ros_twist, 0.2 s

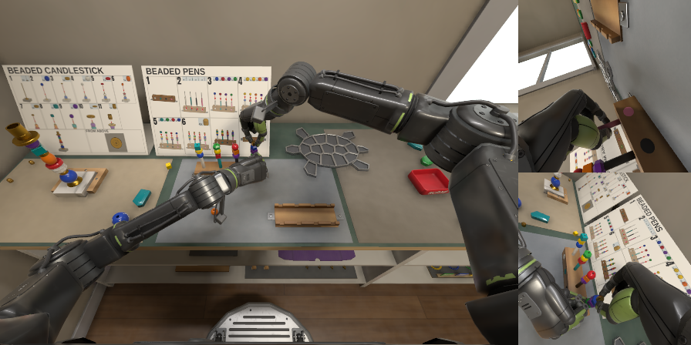R 553 16 158, -1 0 -100, 62 78 -1, 0, tips 15 35 124, 16 57 125, 7 44 72, -9 40 64, -21 39 57. L 547 17 73, 92 -1 -39, 0 100 -2, 0, tips 12 -37 124, 16 -56 125, 7 -45 63, -10 -43 56, -22 -42 51. Base. Head 0 50. Camera 99 1 560, 64 0 -77, 0 -100 0

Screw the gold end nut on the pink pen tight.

right_twist: {linear: {x: 0.001, y: 0.000, z: 0.000}, angular: {x: 0.00, y: 0.00, z: -1.15}}
right_gripper: {position: 0.000}
right_thumb: {thumb_x: 0.000, thumb_y: -0.005, thumb_z: 0.001}
right_index: {index_x: 0.000, index_y: 0.000, index_z: 0.000}
right_middle: {middle_x: 0.000, middle_y: 0.000, middle_z: -0.005}
right_ring: {ring_x: 0.000, ring_y: 0.000, ring_z: -0.006}
right_little: {little_x: 0.004, little_y: 0.000, little_z: -0.007}
left_twist: {linear: {x: 0.000, y: 0.000, z: 0.000}, angular: {x: 0.00, y: 0.00, z: 0.00}}
left_gripper: {position: 0.000}
left_thumb: {thumb_x: 0.000, thumb_y: 0.000, thumb_z: 0.000}
left_index: {index_x: 0.000, index_y: 0.000, index_z: 0.000}
left_middle: {middle_x: 0.000, middle_y: 0.000, middle_z: 0.000}
left_ring: {ring_x: 0.000, ring_y: 0.000, ring_z: 0.000}
left_little: {little_x: 0.000, little_y: 0.000, little_z: 0.000}
cmd_vel: {linear: {x: 0.000, y: 0.000}, angular: {z: 0.00}}
head: {pan: 0.00, tilt: 0.00}
